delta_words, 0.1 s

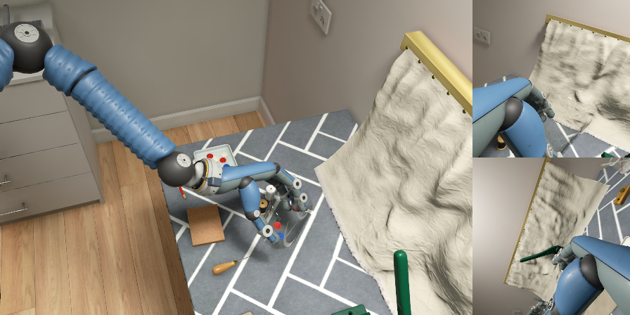R 41 781 105, 7 -8 99, 95 32 -4, 154, tips 26 -17 196, 37 167 199, 7 168 200, -22 168 194. L 146 951 590, 60 67 -45, -62 2 -79, 90, tips 27 -11 198, 37 -125 199, 7 -129 199, -22 -125 193. Camera 1094, 2 77 64, 100 -2 0

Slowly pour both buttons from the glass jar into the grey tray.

R right 0 tipaway 0 L left 30 up 15 away 62 tipaway 7 cw 6 tipleft 6 close 15t501468497i500518497m500510498r500504500
